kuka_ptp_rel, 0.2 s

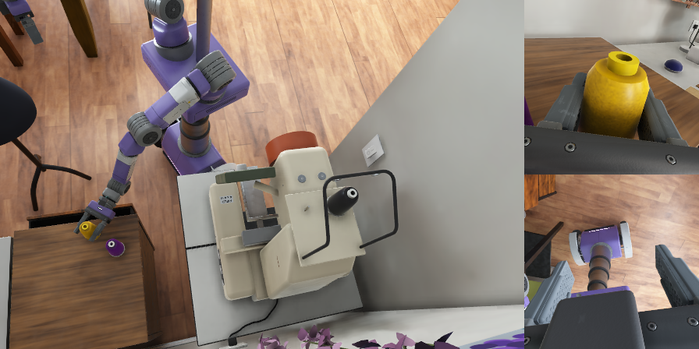R joints -8 25 8 68 -23 93 16, 484 -173 571, 0 0 -100, 0 -100 0, 94. L joints 7 105 -30 48 -147 58 -6, 691 327 87, 88 46 -9, 47 -88 1, 54. Torso joints 365. Camera 531 816 1513, -36 -21 -91, -79 58 18

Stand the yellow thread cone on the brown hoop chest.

R: PTP_REL {A1 0.04, A2 0.05, A3 -0.01, A4 -0.07, A5 0.01, A6 0.01, A7 -0.06}
L: PTP_REL {A1 1.54, A2 2.61, A3 -0.16, A4 -4.70, A5 0.59, A6 -1.30, A7 -1.36}
L: GRIP(44.5)
